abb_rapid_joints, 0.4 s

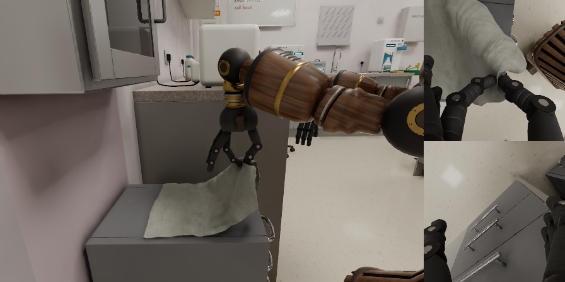R joints 3 0 99 0 -102 -90, 458 -237 698, 0 0 -100, 0 100 0, 126, tips 0 -75 145, 23 74 147, 0 74 147, -23 74 147. L joints 4 14 105 21 -109 47, 455 283 754, -2 -11 -99, -76 -65 9, 0, tips 0 13 145, 23 -83 143, 0 -4 147, -23 -80 144. Torso joints 738. Camera 140 748 977, 64 -71 -29, -75 -66 -1
T_ROB_R: MoveAbsJ [2.6,0.0,98.9,0.0,-101.6,-90.0], vmax, fine, tool0;
T_ROB_R: g_MoveTo 126.1;
T_ROB_R: Set_thumb [0.0,-75.3,145.1];
T_ROB_R: Set_index [23.0,73.6,146.7];
T_ROB_R: Set_middle [0.0,73.6,146.7];
T_ROB_R: Set_ring [-23.0,73.6,146.7];
T_ROB_L: MoveAbsJ [4.2,13.7,105.0,21.1,-109.3,46.7], vmax, fine, tool0;
T_ROB_L: g_MoveTo 0.0;
T_ROB_L: Set_thumb [0.0,13.2,145.4];
T_ROB_L: Set_index [23.0,-82.6,143.4];
T_ROB_L: Set_middle [0.0,-4.1,147.5];
T_ROB_L: Set_ring [-23.0,-80.2,144.1];
Set_torso [738.0];

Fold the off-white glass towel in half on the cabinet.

T_ROB_L: MoveAbsJ [4.7,14.2,106.0,22.4,-111.3,47.6], vmax, fine, tool0;
T_ROB_L: g_MoveTo 0.1;
T_ROB_L: Set_thumb [0.0,5.2,142.4];
T_ROB_L: Set_index [23.0,-81.3,144.0];
T_ROB_L: Set_middle [0.0,8.5,141.7];
T_ROB_L: Set_ring [-23.0,-77.9,145.0];
